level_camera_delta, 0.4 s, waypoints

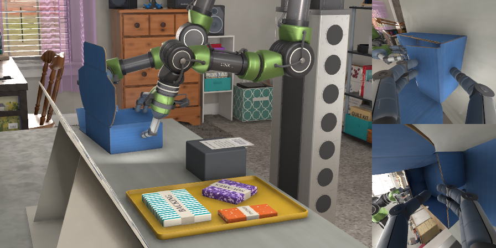R -237 367 1729, 23 56 -79, -16 83 54, 12, tips 0 -15 146, 12 14 147, -12 14 147. L -117 372 1553, -46 63 62, 13 74 -65, 63, tips 0 41 145, 12 -40 146, -12 -39 146. Base. Camera 454, 0 24 97, 100 -1 0

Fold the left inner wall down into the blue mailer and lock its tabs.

R502507499500501499512t500500500i500513503m500514503 L495515505462489487488t500493500i500505500m500505500 B500500500
